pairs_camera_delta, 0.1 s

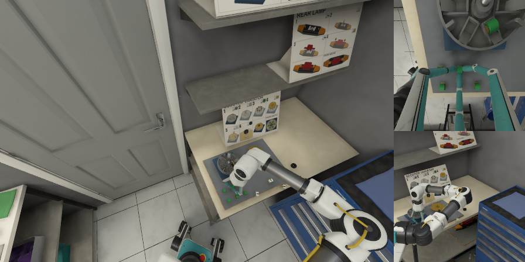R 203 319 861, 1 58 81, 99 13 -10, 12, tips 0 -12 199, 12 8 199, -10 6 199. Base. Camera 920, 0 -58 -82

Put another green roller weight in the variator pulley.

position x=+0 y=-18 z=-23 rotation rx=+0.5 ry=+0.5 rz=+0.9 grip=-12 thumb thumb_x=+0 thumb_y=+10 thumb_z=-3 index index_x=-14 index_y=-9 index_z=-6 middle middle_x=+12 middle_y=-7 middle_z=-5 | base forward=+0 left=+0 turn_left=+0.0
